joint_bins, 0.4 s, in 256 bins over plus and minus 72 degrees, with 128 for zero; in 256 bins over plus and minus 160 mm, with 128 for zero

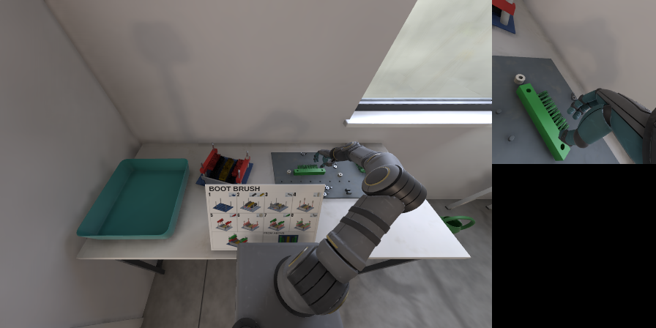R joints 52 55 30 76 12 31 -64, 571 -223 96, 0 1 -100, 96 28 0, 29, tips 13 18 104, 21 60 105, 5 60 105. Torso joints 581. Base. Head 0 50. Camera 17 158 749, 64 0 -77, 0 -100 0

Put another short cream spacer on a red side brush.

132 145 120 101 129 133 133 92 128 128 128 128 128 128 128 128 128 128 128 128 128 128 128
